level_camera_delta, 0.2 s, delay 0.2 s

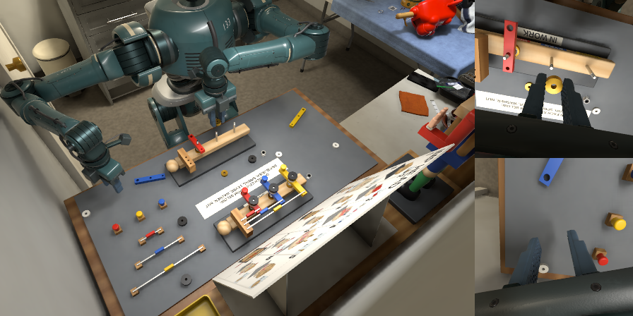R -337 750 453, 1 100 0, 85 -1 -53, 35. L -47 682 645, 1 100 0, 82 -1 57, 21. Base. Camera 1699, 2 80 59, 100 -2 0

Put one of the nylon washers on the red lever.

R429526452499538500500 L496499499500500500479 B500500500
